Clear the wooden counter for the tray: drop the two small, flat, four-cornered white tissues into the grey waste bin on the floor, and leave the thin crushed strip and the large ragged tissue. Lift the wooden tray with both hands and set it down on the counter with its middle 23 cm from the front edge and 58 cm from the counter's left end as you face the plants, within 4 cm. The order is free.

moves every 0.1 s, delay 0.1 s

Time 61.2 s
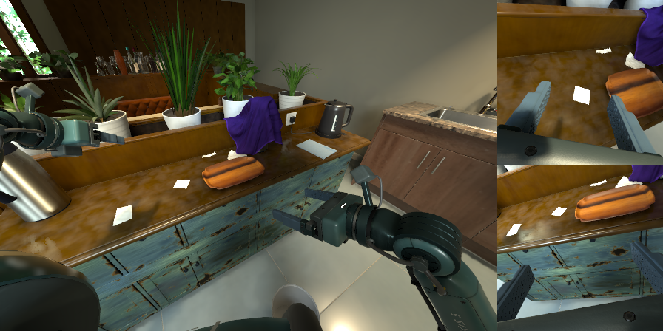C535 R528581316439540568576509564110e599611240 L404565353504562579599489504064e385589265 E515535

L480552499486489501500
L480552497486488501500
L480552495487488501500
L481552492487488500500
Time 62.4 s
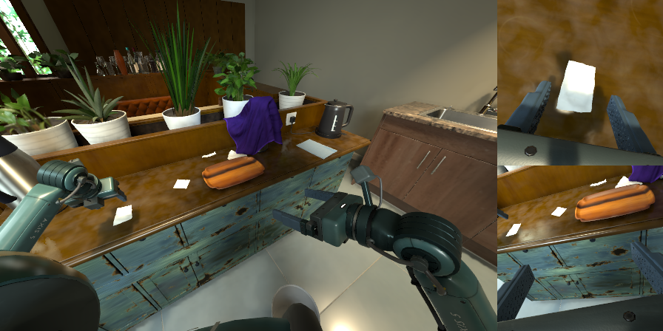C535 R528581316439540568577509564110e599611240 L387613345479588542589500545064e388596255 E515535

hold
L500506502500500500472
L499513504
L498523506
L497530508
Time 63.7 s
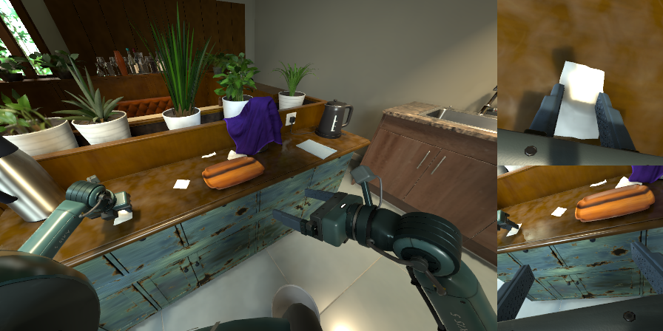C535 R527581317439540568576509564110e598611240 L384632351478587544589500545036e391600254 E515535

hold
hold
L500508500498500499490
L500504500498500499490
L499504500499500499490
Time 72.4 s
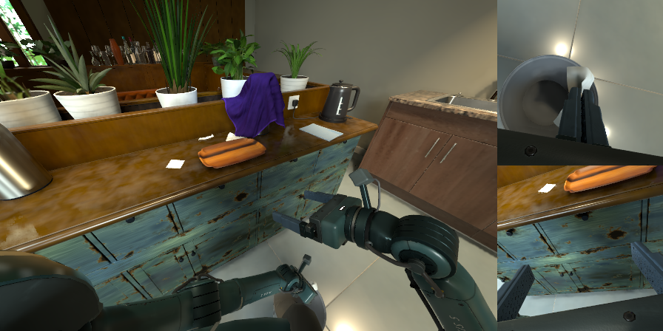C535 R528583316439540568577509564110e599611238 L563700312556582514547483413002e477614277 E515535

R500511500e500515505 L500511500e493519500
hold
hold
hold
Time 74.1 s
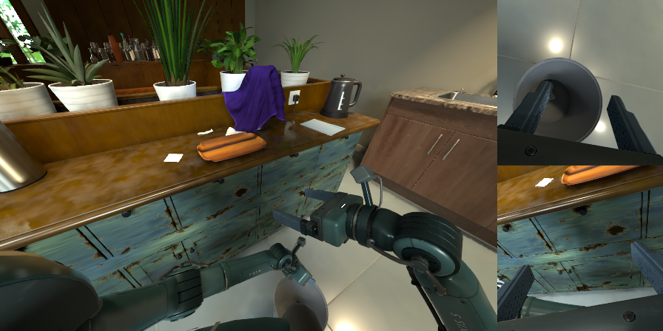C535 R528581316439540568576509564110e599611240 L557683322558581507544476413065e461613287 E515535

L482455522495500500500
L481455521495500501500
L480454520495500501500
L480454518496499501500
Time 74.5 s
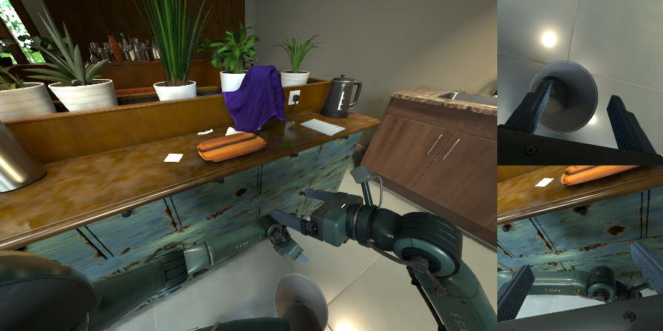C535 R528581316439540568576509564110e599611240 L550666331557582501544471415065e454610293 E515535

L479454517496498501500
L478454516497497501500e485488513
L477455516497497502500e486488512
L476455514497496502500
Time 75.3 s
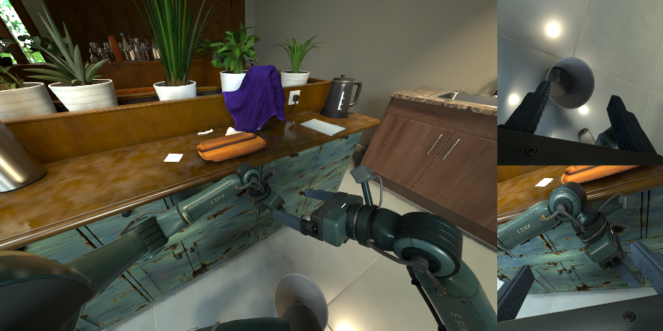C535 R528581316439540568576509564110e599611240 L530626344553585499553467422065e440597305 E515535

L469458513500492503500
L467460513500491504500
L465461513500490504500
L463462514501489504500
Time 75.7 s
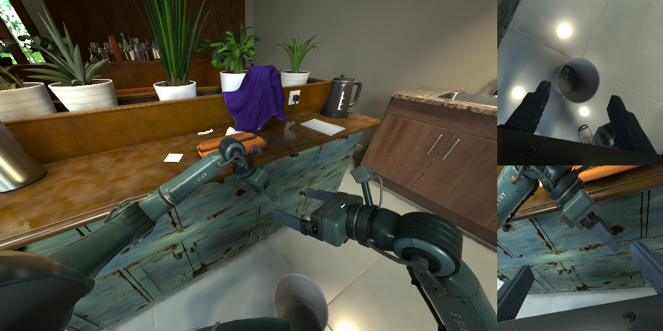C535 R528581316439540568576509564110e599611240 L517608350548587505564469429065e432589310 E515535

L461464515502489504500e483483504
L459467516502488505500
L458470516503486505500
L455471517503485505500
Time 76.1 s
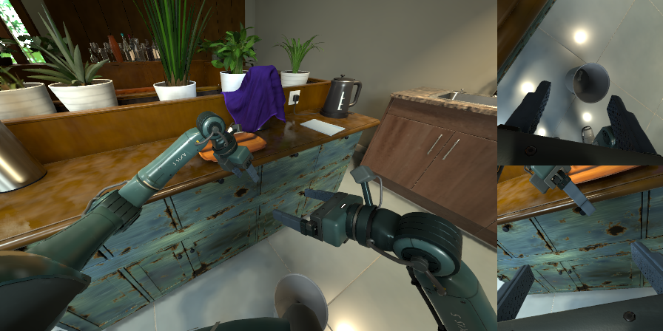C535 R528581316439540568576509564110e599611239 L498591357540590516578476442065e422580312 E515535

L453474518504485505500e475479498
L452478519504485505500e472476496
L451481519504484504500
L450484521505483504500
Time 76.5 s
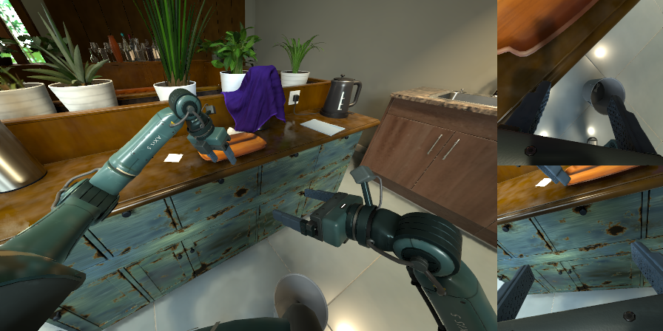C535 R528581316439540568576509564110e599611239 L478581365528591530591485461065e411571310 E515535

L449488522505483505500
L448491522505483505500
L448493523505483504500
L448496524506483504500
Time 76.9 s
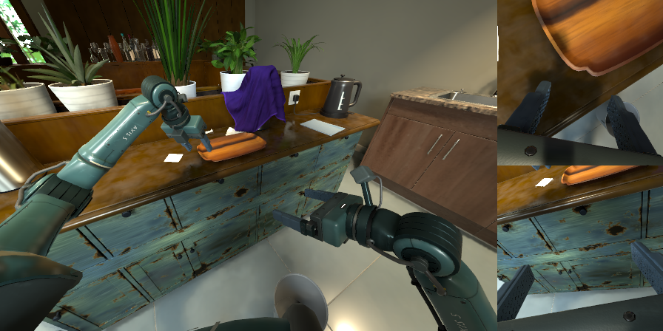C535 R528581316439540568576509564110e599611240 L456576374513590542598493484065e403566306 E515535

L449498523506483504500
L452501522505484504500
L458502520505486503500
L469502515504490502500
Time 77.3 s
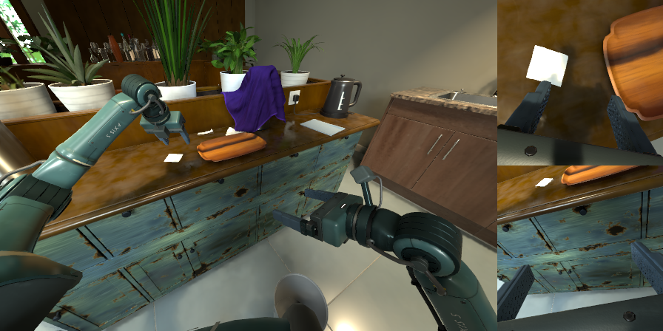C535 R528581316439540568577509564110e599611240 L437575383499587549600498505065e399565304 E515535

L479502510503493501500
L490501505
L497501501500499501500
hold
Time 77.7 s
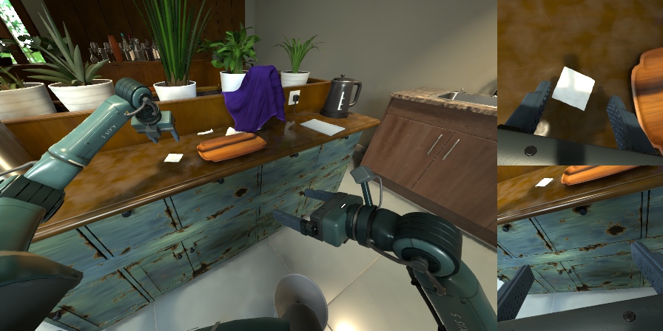C535 R528581316439540568577509564110e599611240 L427576388492585552599499516065e397564302 E515535

hold
L500506502500500500472
L500514505
L499524508
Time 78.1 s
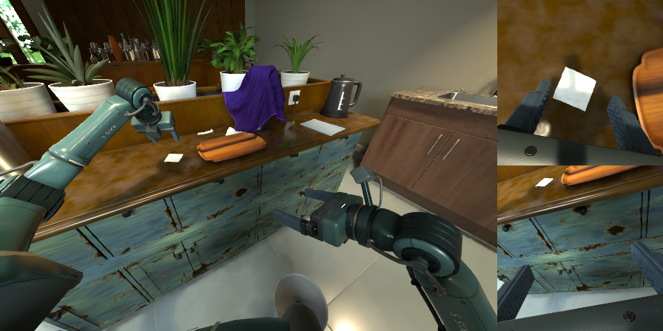C535 R528581316439540568577509564110e599611240 L427578388491585552599500516061e397565302 E515535

L499530510
L498532510
L498528508
L498522506
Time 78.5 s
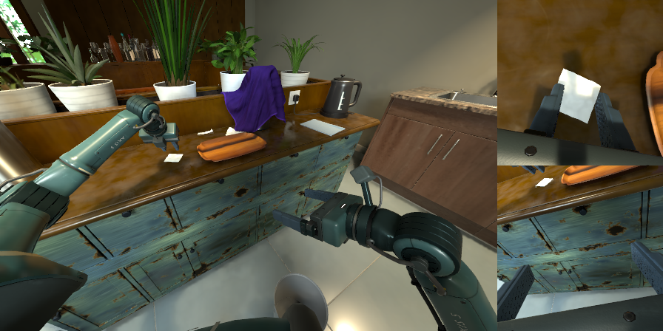C535 R528581316439540568577509564110e599611240 L426588392491585552599500516037e398568301 E515535

L500516504
L500513503
L500511502500500500463
L500505501
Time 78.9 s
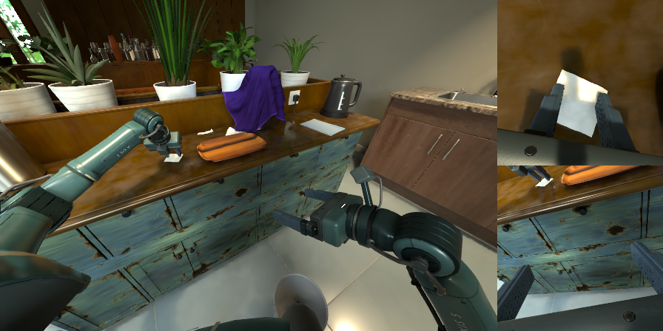C535 R528581316439540568577509564110e599611240 L426596394491585552599500516037e398571301 E515535

L500503500
hold
hold
hold
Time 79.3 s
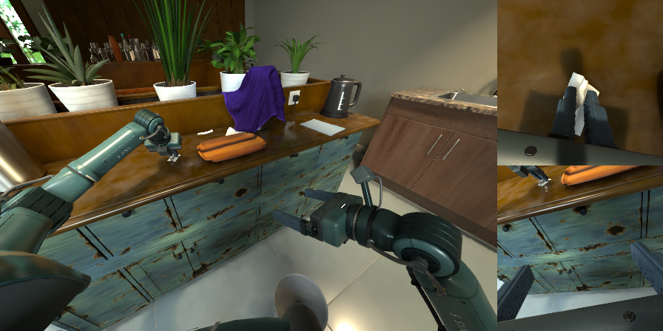C535 R528581317439540568577509564110e599611240 L426596394491585553599500516002e398571301 E515535

hold
hold
L500502500
L500497500
L501491499
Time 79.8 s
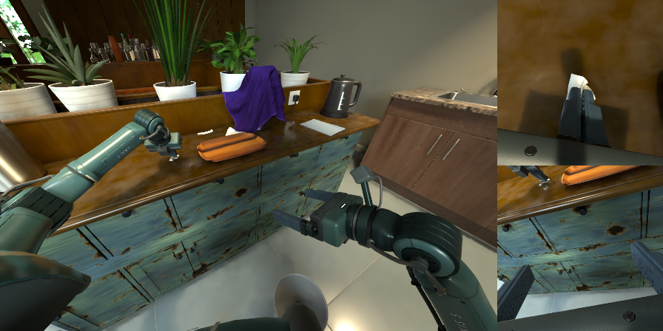C535 R528581316439540568577509564110e599611240 L426596394491585552599500516002e399571301 E515535

L504481498
L507475496
L511475493
L513479492
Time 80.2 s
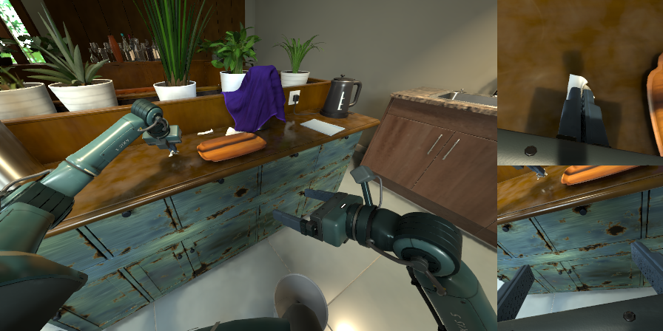C535 R528581316439540568577509564110e599611240 L429587392491585552599500516002e399568303 E515535

L512484493
L508489495
hold
hold
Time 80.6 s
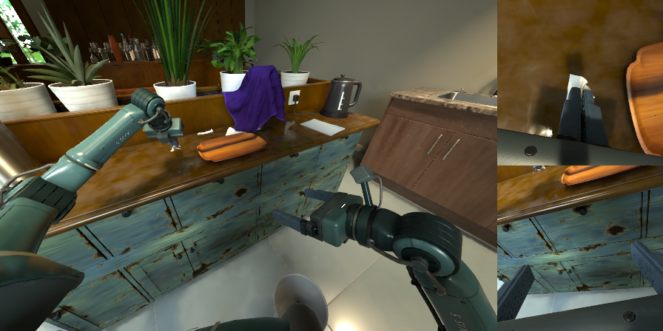C535 R528581316439540568577509564110e599611240 L432582390491585552599500516002e400567304 E515535

L500500500
hold
L502500500
L508499496499502499500
L516497491497505498500
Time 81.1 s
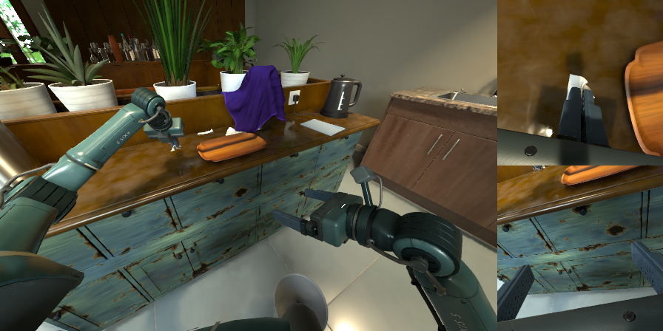C535 R528581316439540568577509564110e599611240 L434582390492585552599500515002e401567304 E515535

L528494484495508497500
L540494478493511496500
L548496475492513495500
L551499474491515494500
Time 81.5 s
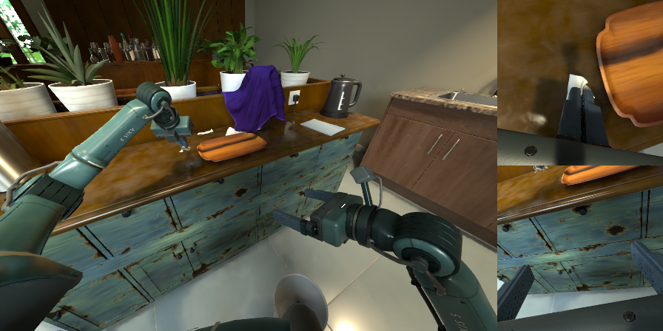C535 R528581316439540568577509564110e599611240 L446580382502589545600496503002e403567306 E515535

L552502474491515494500e520508511
L553505474491515494500e518505510
L553510475492515493500e515502508
L552514477492515493500
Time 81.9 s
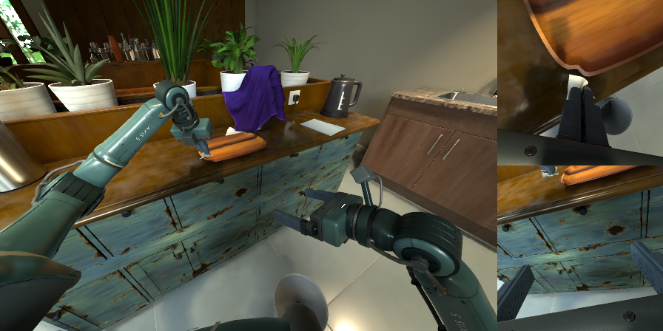C535 R528581316439540568577509564110e599611240 L472582370521593530597485480002e412569311 E515535

R500500500 L551519478493514493500
L550522480494514494500
L547525481495513494500
L546529482496512494500
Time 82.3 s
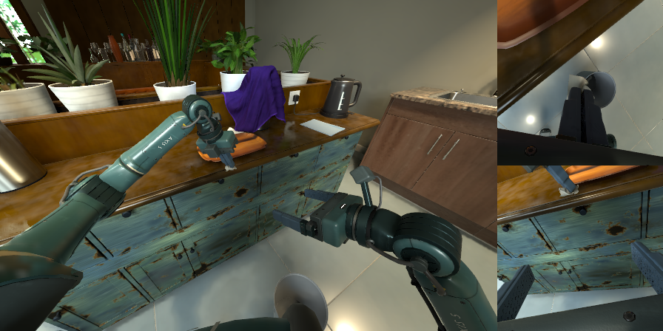C535 R528581316439540568577509564110e599611239 L490589362533593517590475464002e418573313 E515535

L544532483497512494500
L542534484497511494500
L539537484498510494500
L538538485499509495500
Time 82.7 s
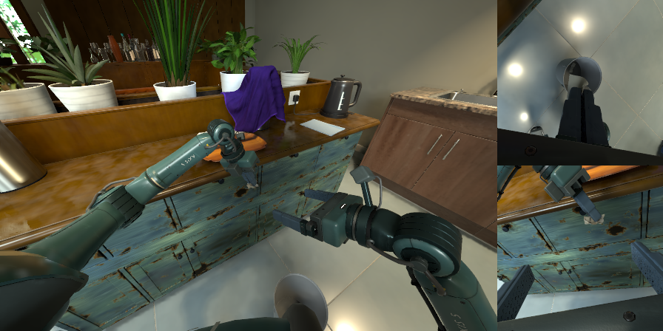C535 R528581316439540568577509564110e599611239 L509603355542590506580465452002e427581313 E515535

L536540486500509496500
L534541486500509496500
L532543486501508496500
L530544486502507497500
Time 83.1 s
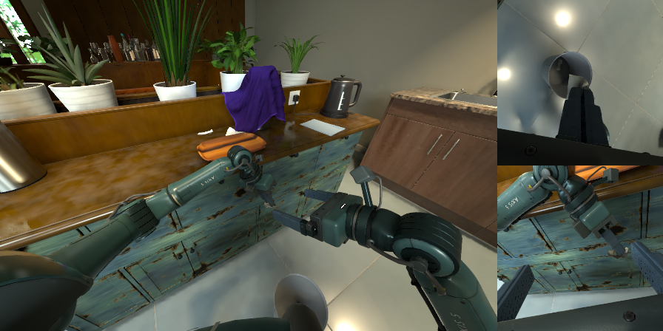C535 R528581316439540568577509564110e599611239 L526623348549587498570460441002e437591310 E515535

L529545485502506497500
L527545485502506497500
L526546485503506498500
L525546484504505499500e520519485
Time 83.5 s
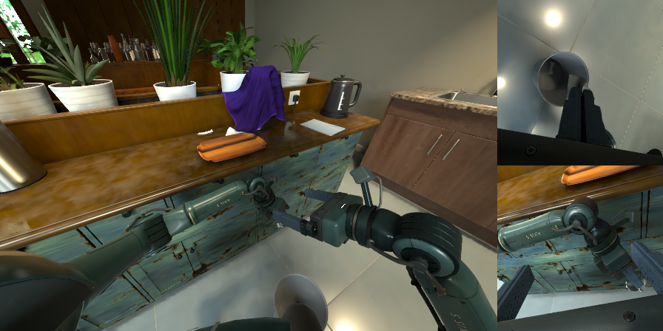C535 R528581316439540568577509564110e599611239 L536640342552586496563459434002e443597306 E515535

L524546483505504499500
L523546482505504499500
L521546481505504499500
L520547480506504500500
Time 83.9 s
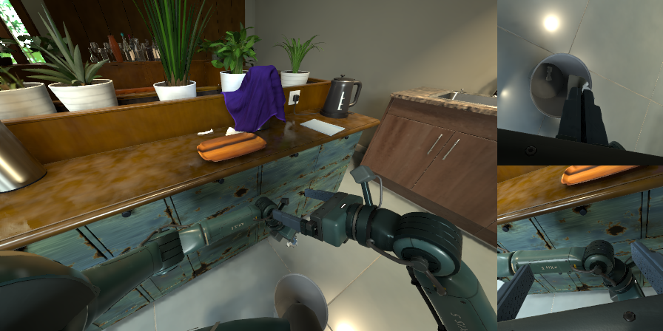C535 R528581316439540568577509564110e599611240 L548662333553585499557464427002e453605298 E515535

L520546478507503501500
L519545476507503501500
L518545475507502502500
L516544474507502502500
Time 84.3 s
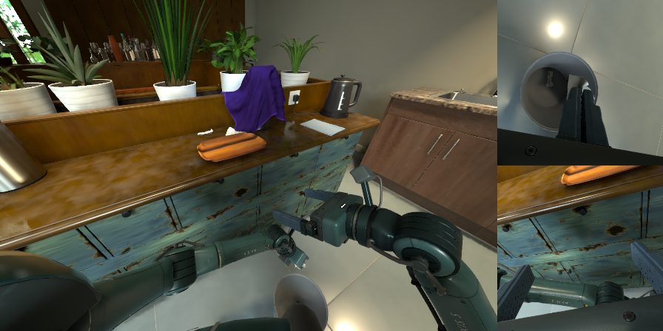C535 R528581316439540568577509564110e599611240 L556682323551586505554472421002e464610290 E515535

L515540474507502502500
L512535476507501502500
L509525481506500502500
L506517487504500502528
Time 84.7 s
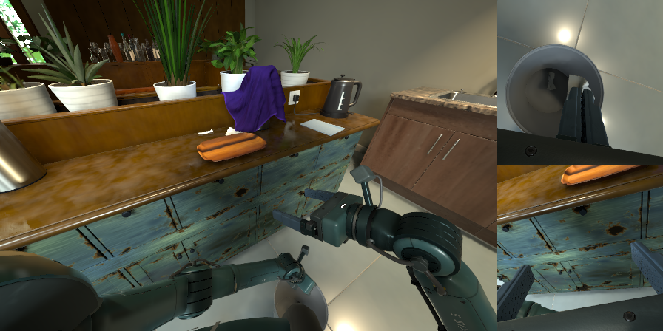C535 R528581316439540568577509564110e599611240 L561697313549586513554482418002e474612282 E515535

L503508494
hold
hold
hold
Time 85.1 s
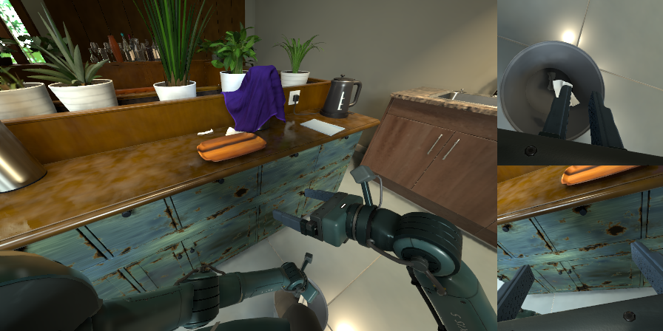C535 R528581316439540568577509564110e599611240 L562699312548587514554483417025e476612280 E515535

L500500500
hold
hold
hold
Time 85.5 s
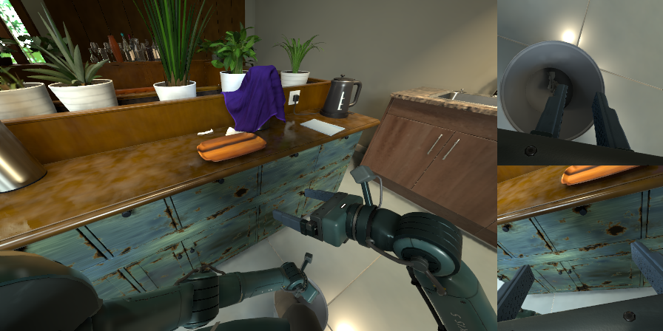C535 R528581316439540568577509564110e599611240 L562699312548587514554483417030e476612280 E515535

hold
E501500
E516496
E545488
E579478
E605471
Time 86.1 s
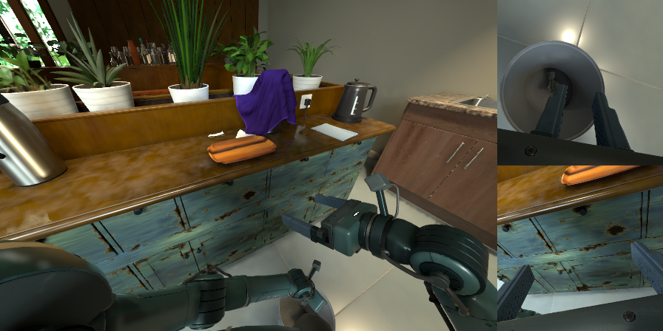C533 R541582312449540576585509552110e600612225 L574700302550587506541483410030e484613284 E523533

E613469
E602472
E573481
hold
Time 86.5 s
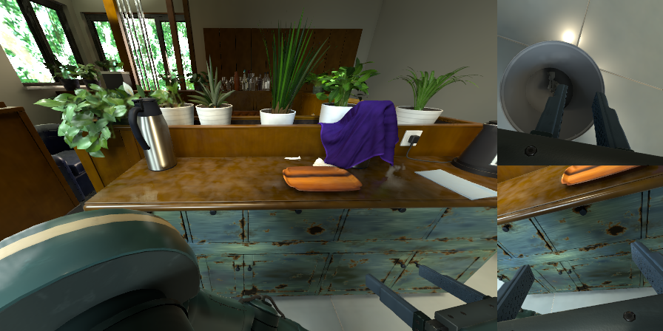C527 R571585290483540590599509514110e592614187 L598702268548587487502483401030e508616286 E547526

hold
hold
hold
hold
hold
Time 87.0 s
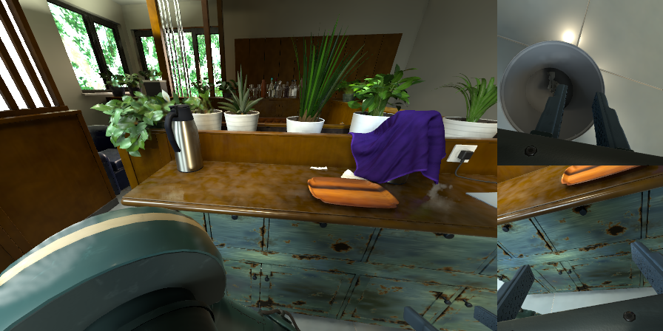C525 R577585283492540591599509505110e587615179 L601703259547587482493483402030e514616285 E552525

L499500501500501500496
L498498507500502497500
L497494515500502494500
L495487525500504490500
L495479533500505487500
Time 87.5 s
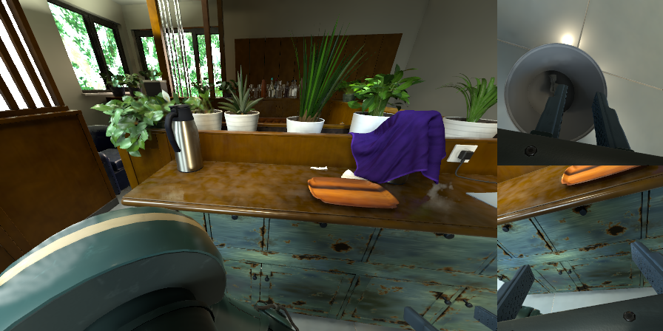C525 R577585283492540591599509505110e587615179 L600701263551584481489484402030e508618293 E552525

L493471537499506485500
L494463536498506485500
L495457534497506486500
L497453530496505487500
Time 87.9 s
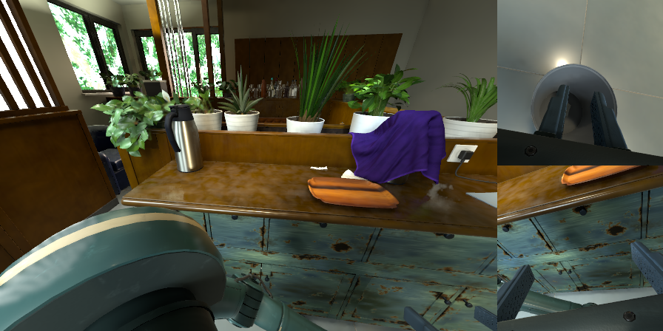C525 R577585283492540591599509505110e587615179 L598688278565571475478486403026e495616312 E552525

L497451527495503489500
L498449524494502491500
L498448521493502493500
L498448519493501494500e489473531
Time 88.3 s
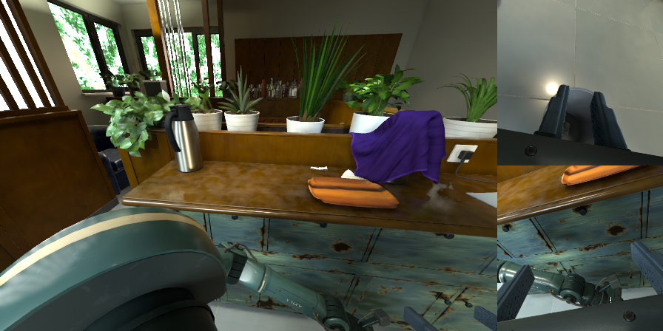C525 R577585283492540591599509505110e587615179 L597670288573560468472483405026e488610324 E552525

L498448518493500495500
L498448518492499497500
L498447519492498498500
L498447519491497498500
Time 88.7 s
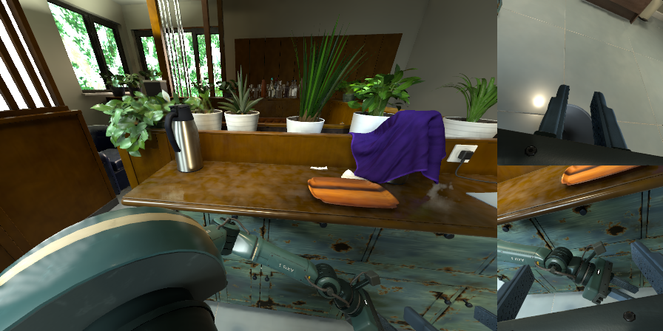C525 R577585283492540591599509505110e587615179 L596644298578550462471474408026e482597337 E552525

L497448519491496499500
L496450521490495501500
L496450523490494502500
R501500501500500500460 L494452525490493502500
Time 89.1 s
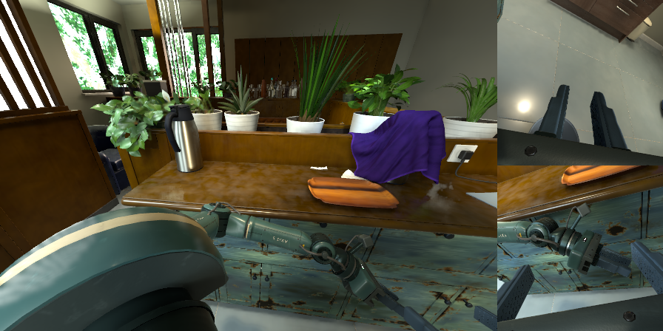C525 R577585283492540591599509505110e587615179 L594623306580545461478461411026e476589343 E552525

R503503506499499498460 L493453528489491503500
R506505512498499495460 L491456530488490504500
R509507520497498491460 L489459533488489505500e485476510
R511509526496496488460 L488463536488489506500e484475509
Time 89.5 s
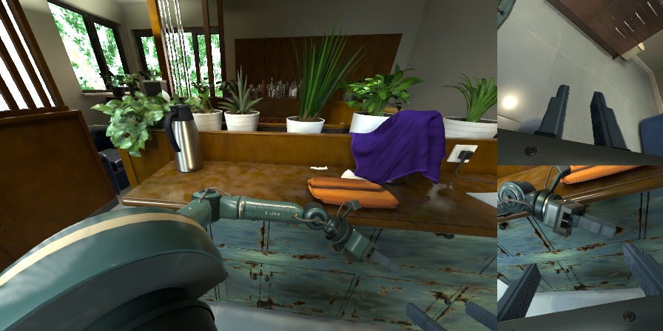C525 R579587287493542590600504506085e590613183 L591603319583543465492446416026e470580347 E552525

R513509531495494486460 L487468539488488506500e484479506
R513508533495493484460 L486473540488487507500
R512506532496493484464 L484478541489487507500
R512504531496492485500 L483482543490486507500
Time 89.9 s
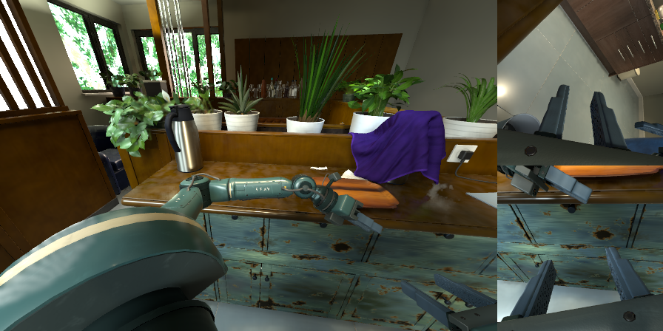C525 R584591300495550587597483516049e595607194 L585590335585546472513433427026e463572349 E552525

R511502530496492485500 L482487544490486507500
R511501529496492484500 L482490545490486507500
R511501528497492484500 L481494545490486508500
R512501527497491485500 L480497546491486508500
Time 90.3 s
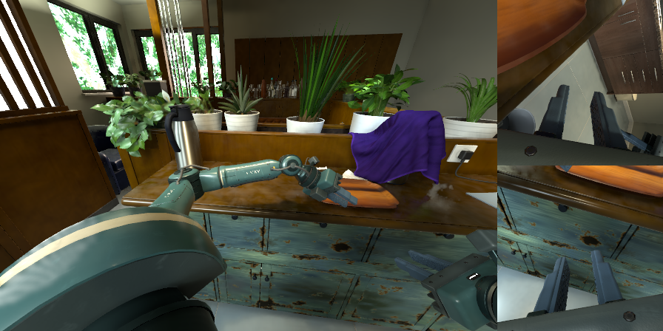C525 R589592313497556583588463529026e600599205 L577585354584551483534425443026e458567350 E552525

R512500526497491485500 L479500548491486508500
R512499526498491485500 L478503549492485508500
R513499525498491485500 L477505550492485508500
R513499524498491485500 L477508549492485508500
